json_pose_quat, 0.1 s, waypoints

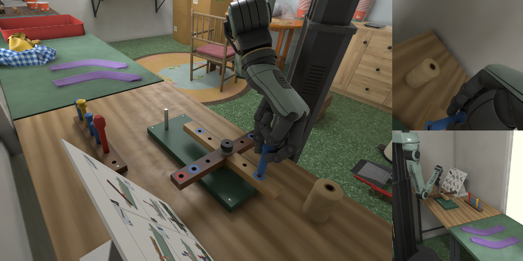R -15 488 152, 9 26 -96, -86 51 6, 9, tips 19 42 148, 31 69 150, 9 71 149, -14 51 68. Base. Camera 24 869 448, 23 -77 -59, -94 -32 5
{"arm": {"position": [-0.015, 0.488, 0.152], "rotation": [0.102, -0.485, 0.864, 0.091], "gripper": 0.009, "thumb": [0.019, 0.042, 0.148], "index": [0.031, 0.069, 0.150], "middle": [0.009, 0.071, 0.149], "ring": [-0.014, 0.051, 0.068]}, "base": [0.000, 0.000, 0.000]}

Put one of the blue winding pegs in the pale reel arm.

{"arm": {"position": [-0.015, 0.488, 0.146], "rotation": [0.103, -0.485, 0.863, 0.091], "gripper": 0.000, "thumb": [0.020, 0.051, 0.146], "index": [0.029, 0.063, 0.148], "middle": [0.008, 0.067, 0.148], "ring": [-0.013, 0.050, 0.069]}}
